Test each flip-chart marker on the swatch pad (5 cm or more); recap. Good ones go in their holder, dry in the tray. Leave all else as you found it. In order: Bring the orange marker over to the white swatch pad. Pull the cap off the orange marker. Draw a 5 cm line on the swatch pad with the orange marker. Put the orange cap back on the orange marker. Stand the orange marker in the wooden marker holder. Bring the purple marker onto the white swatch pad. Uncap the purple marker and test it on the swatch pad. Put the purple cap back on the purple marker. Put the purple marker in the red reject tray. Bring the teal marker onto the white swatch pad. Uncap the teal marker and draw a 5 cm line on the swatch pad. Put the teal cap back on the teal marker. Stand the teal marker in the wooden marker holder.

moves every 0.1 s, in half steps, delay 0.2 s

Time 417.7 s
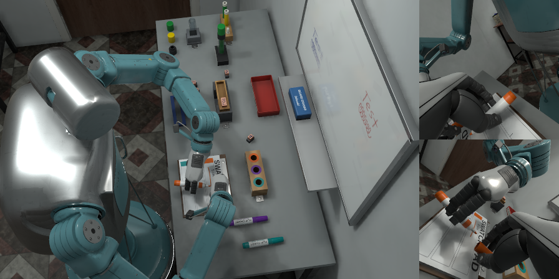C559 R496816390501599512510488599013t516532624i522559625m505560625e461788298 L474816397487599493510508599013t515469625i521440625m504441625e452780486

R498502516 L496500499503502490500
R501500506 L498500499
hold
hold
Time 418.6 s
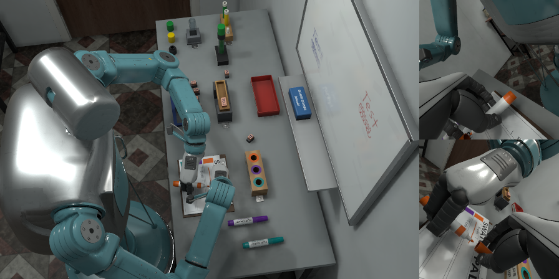C559 R496817396499600504511496599013t516532624i522559626m505560625e467788307 L473816397498600497514503599013t515469625i521440625m504441625e452779487

R486500502 L513500500
R489500501 L511500499t500484495
R492500501 L510500497
R493500499 L508500499
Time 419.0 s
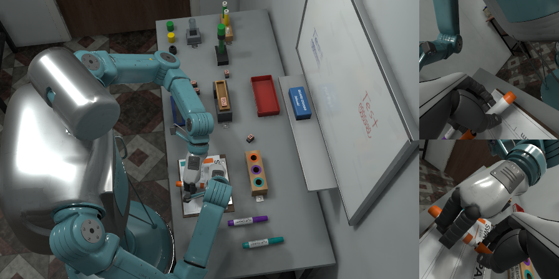C559 R493816396497600504511496599013t516532624i522559626m505560625e466789307 L475817397498600497514503599013t515469625i521440625m504441625e453779486

R493502499 L508498499
R494502501
L503500500500500500500
hold
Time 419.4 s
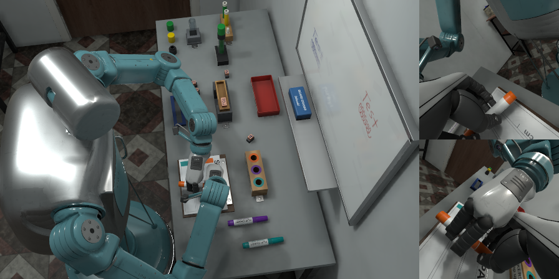C559 R491817396498600504511496599013t516532624i522559626m505560625e466789307 L477817397498600497515503599013t515469625i521440625m504441625e454779485

hold
R499500502t502511497i499492497m500497499
R500500500t501504499i500497499m500499500 L500500500
Rt500499500i500501500m500501500
R500496500t500499500i500501500
R504478501t500499500i500502500m500502500
R508458499500504500500t500498500i500502500m500503500
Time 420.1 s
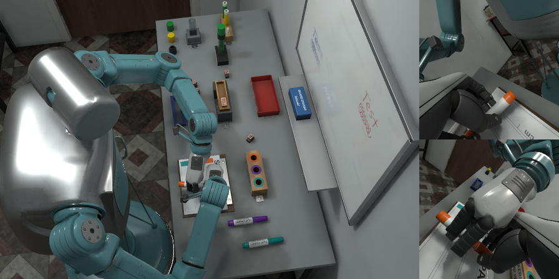C559 R491817396497600504511496599015t515531624i522560626m505561625e466789307 L477817397498600497515503599013t515469625i521440625m504441625e454779485

R511438499500514503500t500496500i500506500m500505500 L500500500501500493500
R511428499499524507500t500497500 L500500500500500484500
R511424499498530509500m500503500 L500500500499500476500
R510430497498534509500t500499500 L502500501498500468500
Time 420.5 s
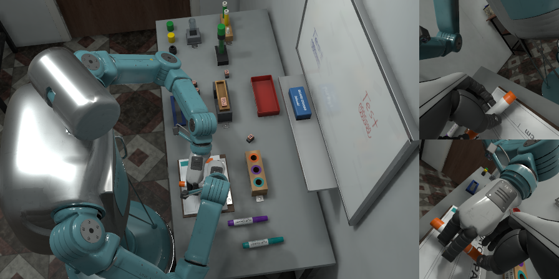C559 R493809396497600504516496599020t515529624i522563626m505564625e469787308 L477817397500600497515503599013t515469625i521440625m504441625e454779486

R508434496498534509500 L502498501499500463500
R504440498498534509500 L502498501499502463500
R492458501499536507500 L502498501499502463500
R480480502499534507500 L503498500496500463500
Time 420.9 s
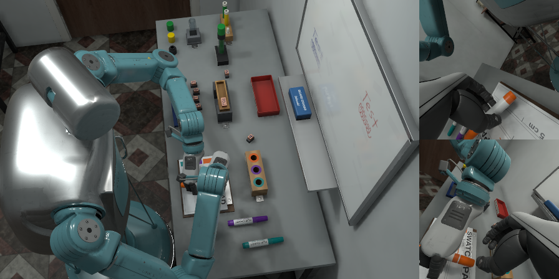C559 R495793395491600505539499592026t515527624i522567626m505567625e474782311 L479816397522597496515501599013t515469625i521440625m504441625e450780489

R479496501499526507500 L503498500497500465500
R483502502501518506500 L504498501499500463500
R489502501 L504496501499500463500
R494502501499502502500 L502498501499500463500
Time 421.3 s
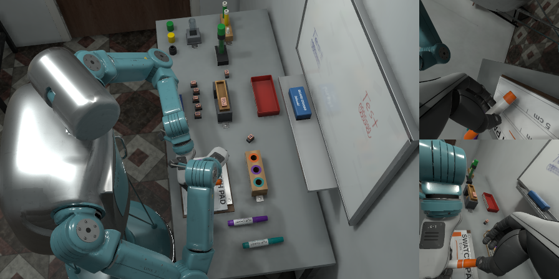C559 R492788396487599507559502581026t515526624i522567626m505567625e476781314 L480816397547588494515498599013t515469625i521440625m504441625e445782491

R500500500 L502498501499500463500
L504496501497500462500
L504498501497500462500
L504498501499500463500
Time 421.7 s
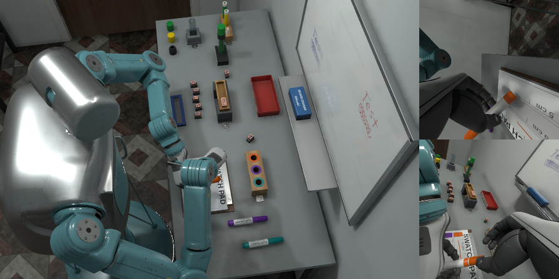C559 R490788396486599507562503578026t515526624i522567626m505567625e475782314 L482814397569572493515495599013t515469625i521440625m504441625e438787493

L506498499499500463500
L507500501499500463500
L506502502499500463500
L506504502499500463500
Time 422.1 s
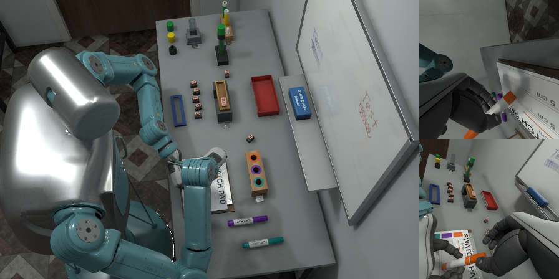C559 R490788396486599507562503578026t515526624i522567626m505567625e475781314 L483813397586551492513493599013t515469625i521440625m504441625e429791493

L506504499497502465500
L506506499498502468500
L504512501499500479500
L502516501500500490500
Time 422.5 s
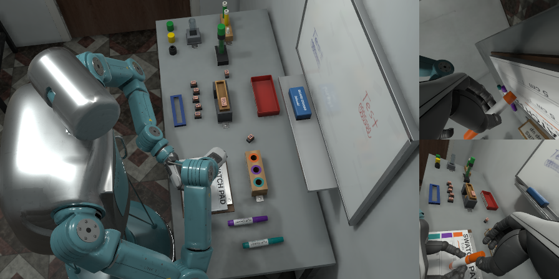C559 R490788396486599507562503578026t515526624i522567626m505567625e475781314 L485813397596526491512491599013t515469625i521440625m504441625e419796493

L500512500501500496500
hold
hold
hold
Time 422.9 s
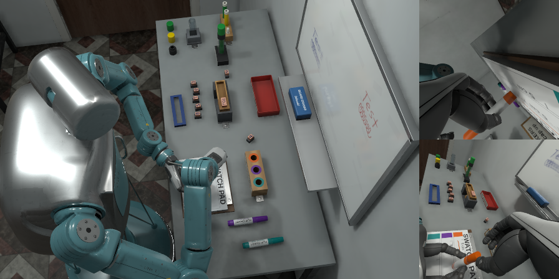C559 R490788396486599507562503578026t515526624i522567626m505567625e475781314 L486815397598516491511490599013t515469625i521440625m504441625e412798491

R501506498t500505500i499494500m500495500
R501512496503500500500t500510500m500490500
R500514497i500494500m500495500
R498512499t500504500i500494500m500495500
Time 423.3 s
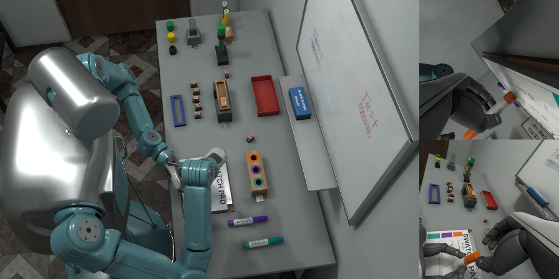C559 R490789396486599507562503578021t515529624i521564626m505565625e475782314 L486815397598516491511490599013t515469625i521440625m504441625e412798491

R498512503t500499500i500498500m500499500
R498514503t501504498i500495498m500497499
R497518500t500501500i500498499m500498500
R498522499t500502499i500497499
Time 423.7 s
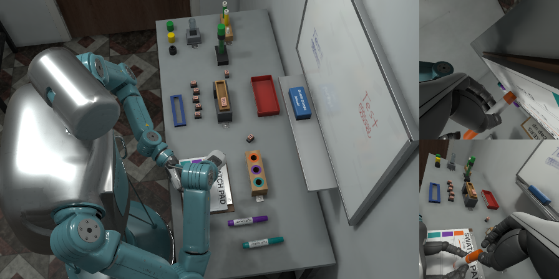C559 R490791396486599508562502578010t515534624i521559626m505559625e473783313 L486815397598516491511490599013t515469625i521440625m504441625e412798491

R496524499t501507498i500494499m500498499
R497526498t501512496i499492498m500497498
R495530496
R497536495t501509497
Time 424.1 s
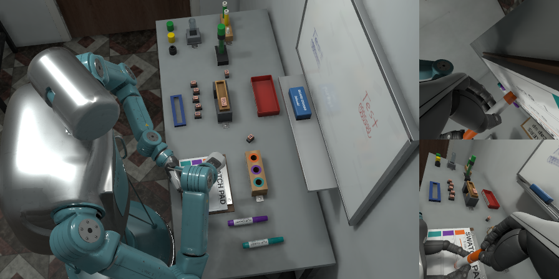C559 R490794396487599509562501578003t515537623i521554624m505556625e471785312 L485815397598516491511490599013t515469625i521440625m504440625e412798491

Rt501508498i500496499
R495534496t501507498
R497522498
R498504499t501506498i500497499
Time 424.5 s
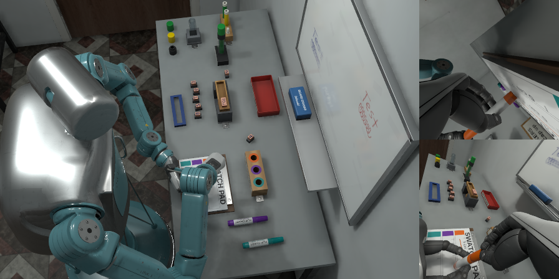C559 R490794396488599510562500578000t515539623i521553624m504555624e471785311 L485815397598516491511490599013t515469625i522440625m504440625e412798491

R502478501t501505498i500498499m500501500
R503456502494500501500t501504499
R503462502m500500501 L500500500
Rt501503500
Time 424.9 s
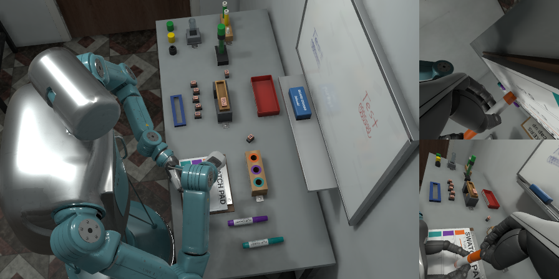C559 R490791396486599508562502578000t515542622i521552624m505555623e472784312 L486815397598516491511490599013t515469625i521440625m504440625e412799491

Rt500495502i500504501m500502501
Ri500504502m500502501
Rt500492502i500507502m500505501
R500504497504500501500t500489501i500510501m500509501
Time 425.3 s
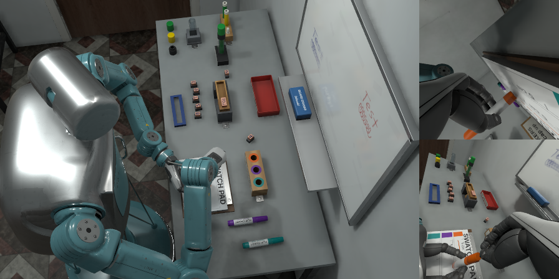C559 R490788396486599507562504578000t515540623i521554624m504556625e475782315 L486815397598516491511490599013t515469625i521440625m504440625e412798491

R501510493507500501500t500488500i500511500m500511500
R499514494
R498514499503500500500
R498514503
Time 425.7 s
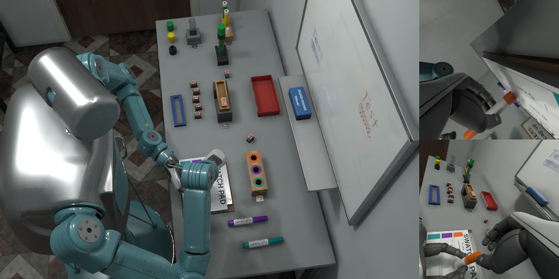C559 R490789395486599509562501578023t515528624i521565626m504566625e474783313 L486815397598516491511490599013t515469625i521440625m504440625e412798491

R498518503
R498522503
R497522500
R496522502 Li499510496m500508496
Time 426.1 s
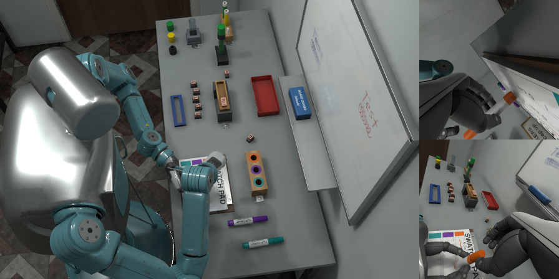C559 R490793396486598510562501578028t515525624i521568626m504568625e472785312 L486815397598516491511490599013t515469625i521440625m504440625e412798491

R496522502
R498518503
R499514502
hold
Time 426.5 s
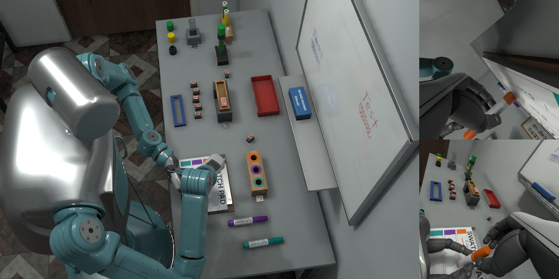C559 R489797396486598510562501578028t515525624i521568626m504568625e470787311 L486815397598516491511490599013t515469625i521441625m504441625e412798491

R500502500
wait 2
R500500500t500504500i500494500m500495500
R500502500
Rt500504500i500494500m500495500
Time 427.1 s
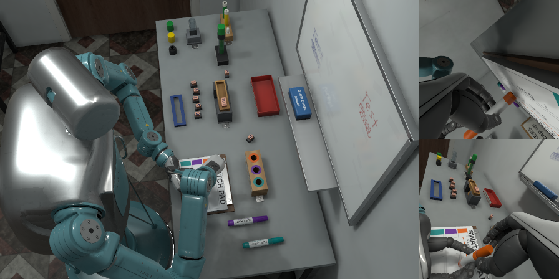C559 R489799396486598510562501578028t515525624i521568626m504568625e469788310 L486815397598516491511490599013t515469625i521441625m504441625e412798491

R500500500t500503500i500494499m500495500
Rt500503500i500494500m500495500
R500498500t500503500i500494500m500495500
Rt500503500i500501500m500495500
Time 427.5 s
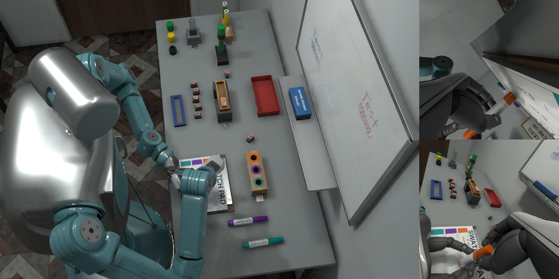C559 R489799396486598510562501578016t515530624i521560625m504561625e469788310 L486815397598516491511490599013t514469625i521441625m504441625e412798491

Rt500499500m500495500
R500498500t500502500i500496499m500499500
R500496500t500507498i499492498m500498498
R500496500t500508498i499492498m500499498
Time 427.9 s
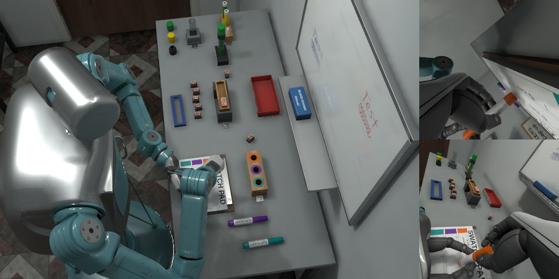C559 R489799396486598510562501578014t515530624i521560626m504557626e469788310 L486815397598516491511490599013t514469625i521441625m504440625e412798491

R501496498t500509497m500498498
R501496498t501510497i500493498m500497499
Rt501511497i500491498
Rt501512496i500490496m500496498
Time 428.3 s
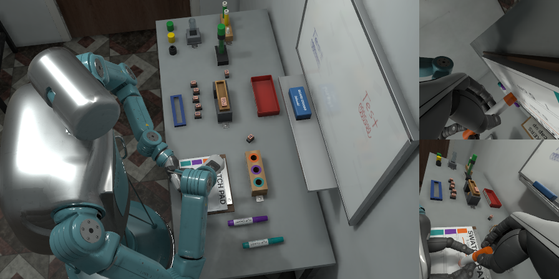C559 R489798396486598510562501578011t515532624i521557625m504558625e469787310 L486815397598516491511490599013t514469625i521441625m504440625e413798491

Rt501514496i499489496m500495498
Lt502488497i499507498m501506498
R500502500t502515495m500495498 Lt501496499i500502499m500502499
R499504502i499489496 L497502500t500501500i500499500m500499500
Lt500501500i500499500
R500498500 L494498501t500502500i500498500m500498500
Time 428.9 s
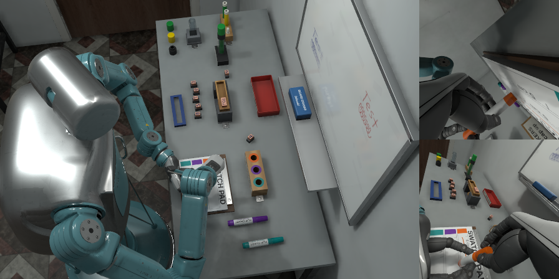C559 R489798396486598510562500578009t515532624i521556626m504557625e469787310 L486815397598516491511490599014t514469625i520440625m504440625e413798491

R506480499 L479492504t500502500i500498500m500498500
R515460504498502499500 L464486507498500503500t500505500i500494500m500494500
R536456529495508496500 L470482515494498513500t501505500i500493500m500493500
R557464556491514493500 L484482523492496527500
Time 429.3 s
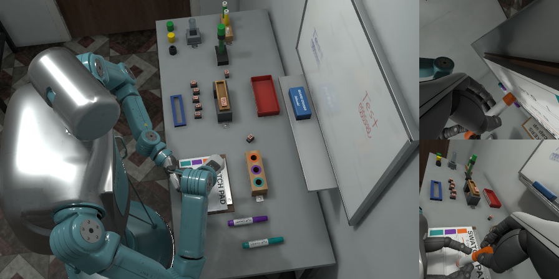C559 R489797396486598510562500578009t515533624i522556626m504557625e470787311 L484814398598516491511490599019t514472625i521438625m504438625e411798492

R572474573490516490500 L498484529488496534500t501501499
R576480578490518487500e544444576 L506488528487496536500
R575484576490518487500e538438574 L512488527487496536500
R575486570492516488500e527448572 L513488528487496536500
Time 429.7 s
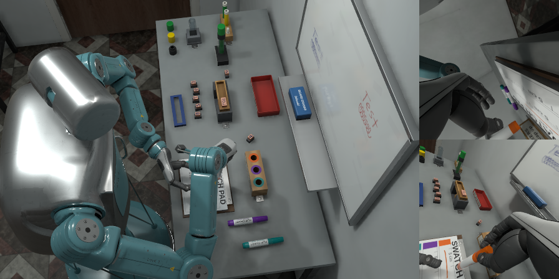C559 R501789406491599506569502573009t516533624i522556626m504557625e478779324 L479811402594532491510498599030t514476625i521431625m504431625e412794497

R568494552495512491500e513464557 L512488530487496536500
R563502533 L513488528488496534500
R553508517500502497500 L513488528490496535500
R542510505 L513490528488496537500
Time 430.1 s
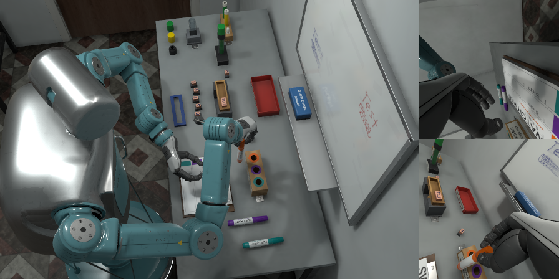C559 R516786420499600500577501564009t516533624i522556626m504557625e485768339 L481810408583555490506510599030t515476624i521431625m504431625e419785504

R524506502 L513490528487496536500
L513492528487496536500
L513492528488496537500
L515492530488496537500
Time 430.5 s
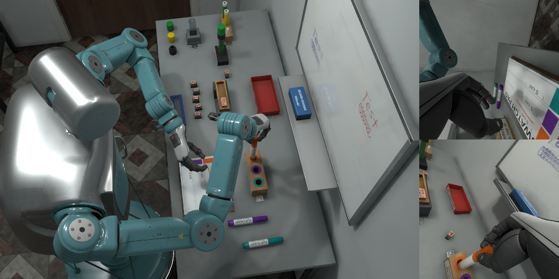C559 R525788422500600499577501564009t516533624i522556626m504557625e485766342 L483808414567573487499519598030t515476624i521431625m504431625e424775510

R500500500 L515492530487496536500
L513492528487496536500
L512492530487496536500
Rt501514496i498488495 L512494530488496537500
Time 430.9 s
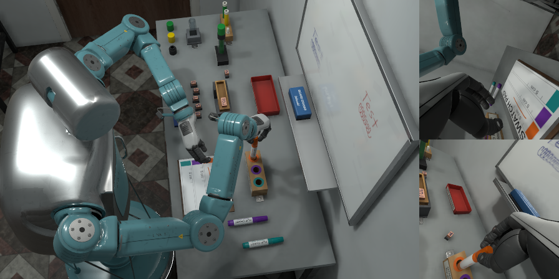C559 R525788422500600500577500564009t516533624i522556626m504557625e485766342 L485807420546587481490526596030t515476624i521431625m504431625e428764515

L515494530488496537500
L513494526487496536500e509484502
L509494520489498527500
L506496515492498519500
